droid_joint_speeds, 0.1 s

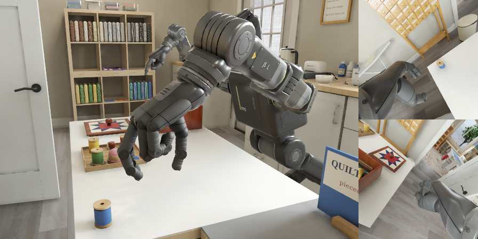R joints 130 86 -65 118 95 -101 31, 401 -395 193, 0 -1 -100, 100 1 0, 0, tips 33 78 94, 29 110 121, 6 40 64, -10 37 59, -22 38 55. L joints 125 38 -79 9 87 -76 -30, 684 563 142, 0 0 -100, -100 -1 0, 50, tips 15 -14 124, 24 -79 125, 6 -79 126, -10 -40 66, -22 -39 60. Torso joints 119. Base. Camera 798 966 328, -34 -91 -25, -94 35 0

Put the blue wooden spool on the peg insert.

[0.00, 0.00, 0.00, 0.00, 0.00, 0.00, 0.00, 1.00, 0.000, 0.000, 0.000, 0.000, 0.000, 0.000, 0.000, 0.000, 0.000, 0.000, 0.000, 0.000, 0.000, 0.000, 0.000, 0.00, 0.00, 0.00, 0.00, 0.00, 0.00, 0.00, 0.48, 0.000, 0.000, 0.000, 0.000, 0.000, 0.000, 0.000, 0.000, 0.000, 0.000, 0.000, 0.000, 0.000, 0.000, 0.000, 0.000, -0.001, 0.006, -0.04]
